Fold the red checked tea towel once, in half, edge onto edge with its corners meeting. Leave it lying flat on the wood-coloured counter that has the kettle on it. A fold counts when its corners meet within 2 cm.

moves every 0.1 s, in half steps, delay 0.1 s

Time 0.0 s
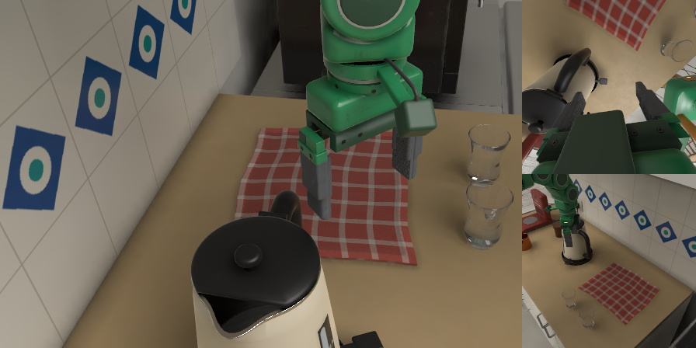C540 R515603360501600501588499548094e580520356

hold
R503498502500494500500
R509498508500486500489
R519500515500480500500
R530502524500476500490
R540506535500472500500
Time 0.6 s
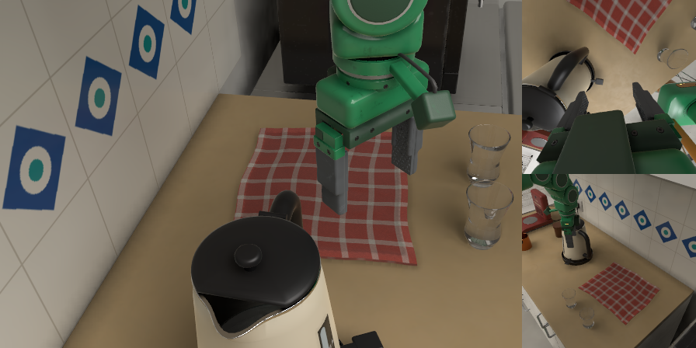C540 R519603363500600501581499559073e583518358

R547516545500468500490
R549528546500466500500
R546542543500464500490
R535554539500464500500
R527564532500464500490
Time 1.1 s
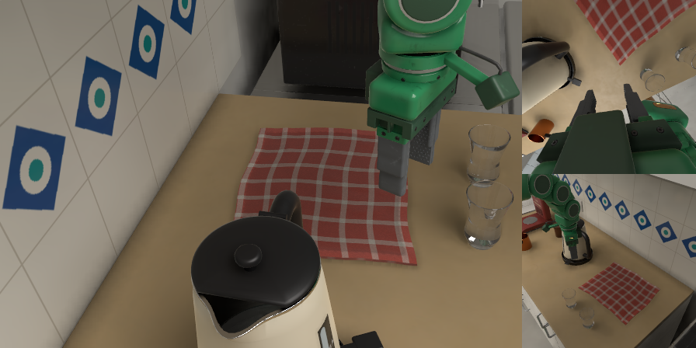C540 R530613374500600500558500582053e592518368

R520570525500464500500
R514572519500464500497
R509576515500468500500
R505576510500470500500
R502568508502474501500
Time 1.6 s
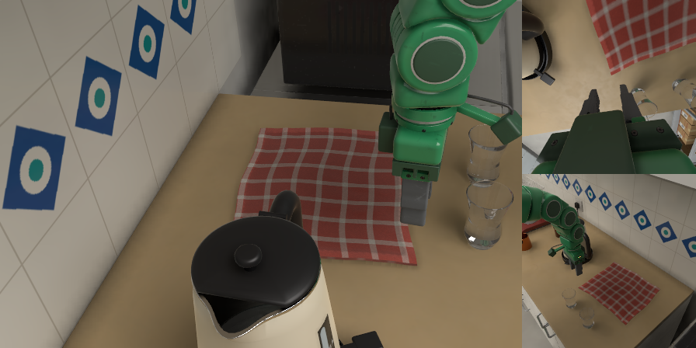C540 R534633380500600500529500596040e589527376

R502556504502476501500e486530517
R501538503500484500500
R497524501499492502500
R499512502
hold
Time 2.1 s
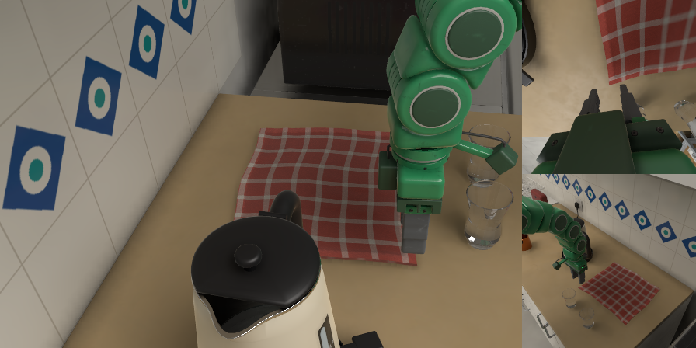C540 R534643380500600500517500599040e586533379

R500500500
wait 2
R503502499
R506508502
R507520504
R507536504
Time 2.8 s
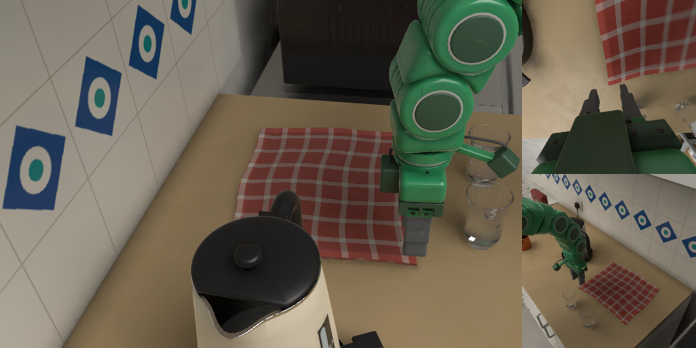C540 R535645381500600500517500599040e586534379

R506546502
R503550499
R503540499
R500526500
R500512500
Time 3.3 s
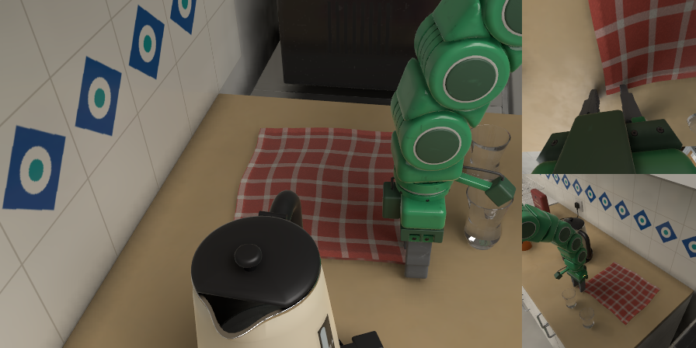C540 R535656381500600500517500599040e582539380

R500508500500500500500
hold
hold
R500506504498500499493
R500504507498500499485
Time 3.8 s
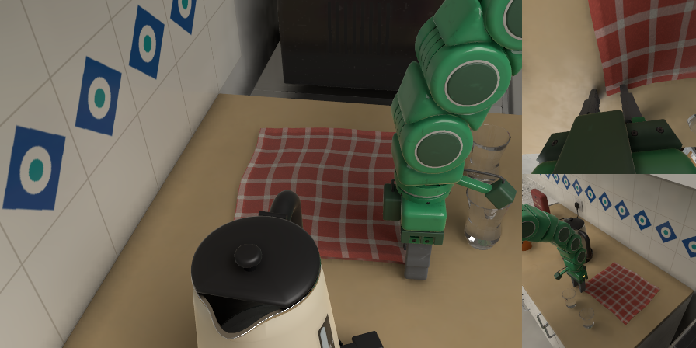C540 R535656381500600501517499599040e581539379

R501504510
R501504510497500501478
R501504510
R501504510500500500484
R501504510
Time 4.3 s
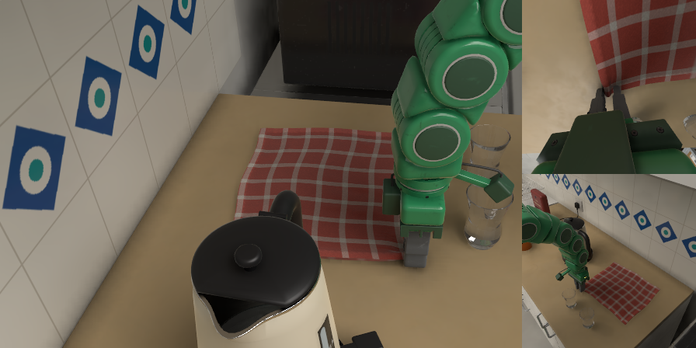C540 R536656384500600501517499599009e582539381

R502504508498500499495
R501504506498500499495
hold
hold
hold
R501496506500500500490
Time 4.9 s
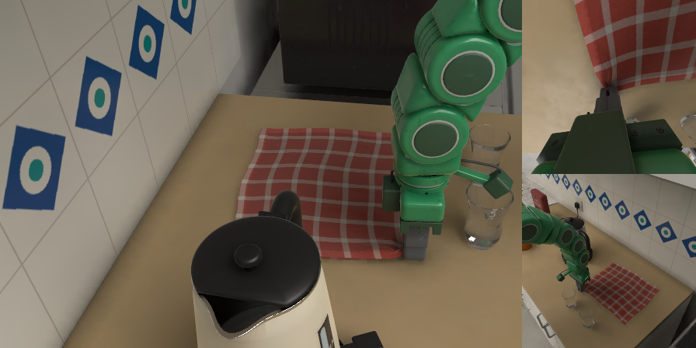C540 R536656385500600500517500599004e582539383

R502484511
R502464523
R505446537
R511436554
R514434568
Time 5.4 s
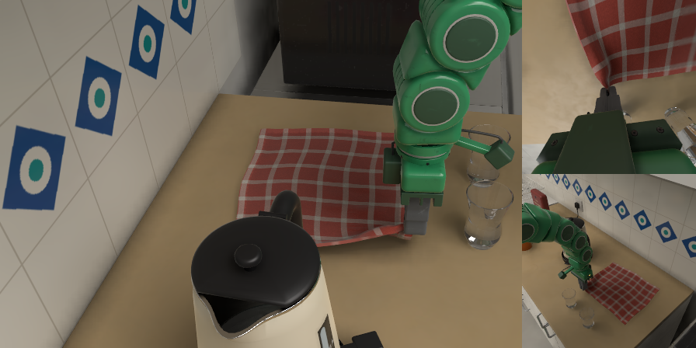C540 R538645393500600500517500599004e589534388

R516440579
R517448589
R518462595
R521474597
R518488602
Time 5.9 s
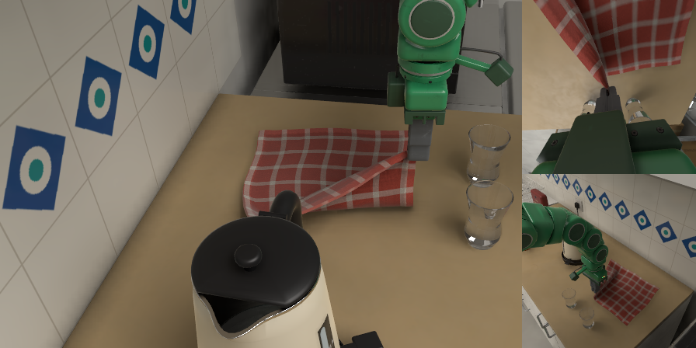C540 R543633416500600499517501599004e598530402

R518502602
R520522598
R518538590
R515550573e504540553
R511552550
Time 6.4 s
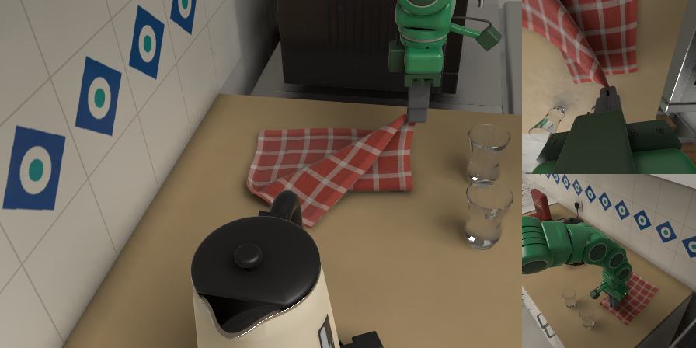C540 R547640440500600499517501599004e600538418

R507540530502500501500
R504526517
R500514504
hold
hold
